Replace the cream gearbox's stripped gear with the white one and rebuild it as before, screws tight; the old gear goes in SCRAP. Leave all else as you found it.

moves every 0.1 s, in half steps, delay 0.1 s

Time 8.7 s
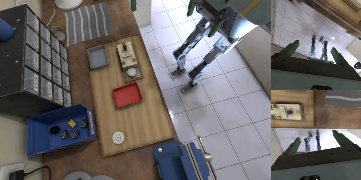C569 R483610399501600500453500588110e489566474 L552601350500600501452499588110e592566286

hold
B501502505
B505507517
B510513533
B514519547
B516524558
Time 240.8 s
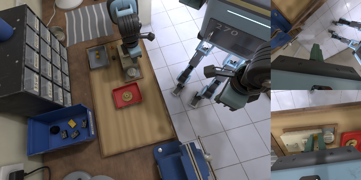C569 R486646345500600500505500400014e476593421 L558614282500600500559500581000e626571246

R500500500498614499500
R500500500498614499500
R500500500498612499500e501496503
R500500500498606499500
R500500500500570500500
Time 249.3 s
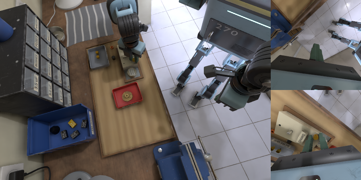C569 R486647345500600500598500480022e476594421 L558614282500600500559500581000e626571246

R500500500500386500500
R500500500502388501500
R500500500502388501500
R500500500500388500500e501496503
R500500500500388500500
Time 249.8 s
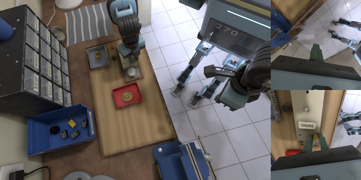C569 R486647345500600500565500576022e476593421 L558614282500600500559500581000e626571246

R500500500499398502500
R500500500500440500500
R500500500500480500500
hold
hold
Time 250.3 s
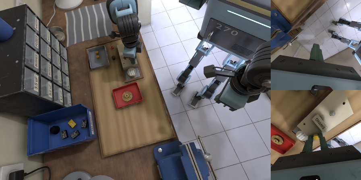C569 R486647345500600499521500598022e476593421 L558614282500600500559500581000e626571246

R500500500500548500478
R500500500500596500500
R500500500501612498500e499496502
R500500500499612497500
R500500500498612499500
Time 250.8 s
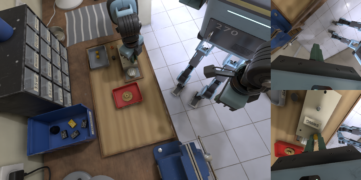C569 R486647345500600500584500554014e476593421 L558614282500600500559500581000e626571246

R500500500500612500500
R500500500500612500500e499496497
R500500500498614499500
R500500500498614499500
R500500500498612499500
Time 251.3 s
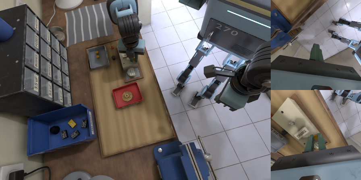C569 R486647345500600500593500462014e476593421 L558614282500600500559500581000e626571246

R500500500498612499500
R500500500498612499500e500494500
R500500500498612499500
R500500500498614499500
R500500500499598497500
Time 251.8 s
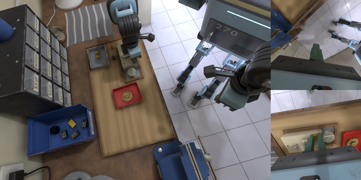C569 R486647345499600500512500401014e476593421 L558614282500600500559500581000e626571246

R500500500499552497500
R500500500500516500500
hold
hold
hold
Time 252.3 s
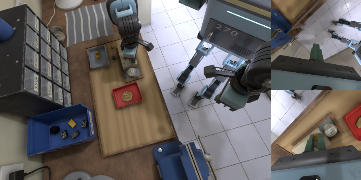C569 R486647345500600501478501402013e476593421 L558614282500600500559500581000e626571246

R500500500498548499500
R500500500498596499500e501496506
R500500500498612499500
R500500500500610500500
R500500500500576500500
